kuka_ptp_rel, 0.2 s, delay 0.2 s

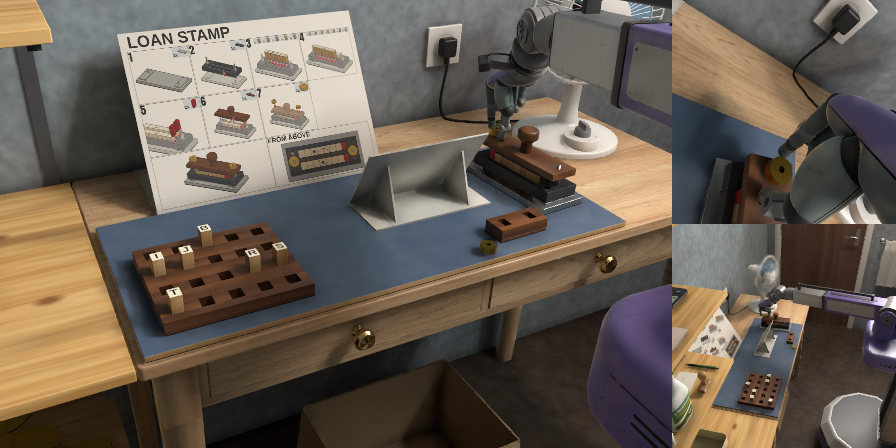R joints 13 83 165 -2 -47 3, 783 -157 95, -2 -1 -100, 97 -25 -2, 15, tips 15 23 122, 15 72 123, 6 34 82, -8 30 76, -17 31 66. Torso joints 635. Base. Camera -188 558 566, 80 -33 -50, -38 -93 1

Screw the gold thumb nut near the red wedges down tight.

PTP_REL {A1 2.31, A2 0.35, A3 33.1, A4 10.42, A5 -11.83, A6 -24.74}
SET_middle({middle_x 0.0, middle_y 0.9, middle_z 2.6})
